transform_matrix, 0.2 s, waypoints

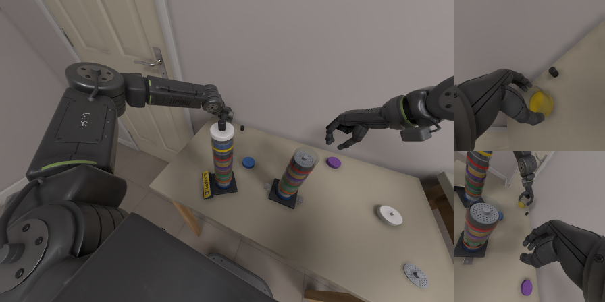R 503 -100 201, -1 0 -100, 50 87 0, 14, tips 13 26 105, 20 52 106, 5 53 105, -9 34 55, -18 33 50. L 621 285 41, 0 0 -100, -100 -1 0, 56, tips 13 -6 104, 20 -75 105, 5 -74 105, -8 -34 55, -18 -33 50. Base. Camera 124 35 488, 59 29 -75, 44 -90 0
right matrix: -0.867 0.498 -0.006 0.503 0.498 0.867 0.002 -0.100 0.006 -0.001 -1.000 0.201; gripper: 0.014; thumb: 0.013 0.026 0.105; index: 0.020 0.052 0.106; middle: 0.005 0.053 0.105; ring: -0.009 0.034 0.055; little: -0.018 0.033 0.050
left matrix: 0.009 -1.000 -0.004 0.621 -1.000 -0.009 -0.002 0.285 0.002 0.004 -1.000 0.041; gripper: 0.056; thumb: 0.013 -0.006 0.104; index: 0.020 -0.075 0.105; middle: 0.005 -0.074 0.105; ring: -0.008 -0.034 0.055; little: -0.018 -0.033 0.050
base: 0.000 0.000 0.000

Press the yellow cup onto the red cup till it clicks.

right middle: 0.005 0.053 0.106; little: -0.018 0.033 0.049
left matrix: 0.012 -1.000 0.002 0.622 -1.000 -0.012 -0.003 0.285 0.003 -0.002 -1.000 0.033; gripper: 0.038; thumb: 0.013 -0.011 0.104; index: 0.020 -0.071 0.105; middle: 0.005 -0.069 0.105
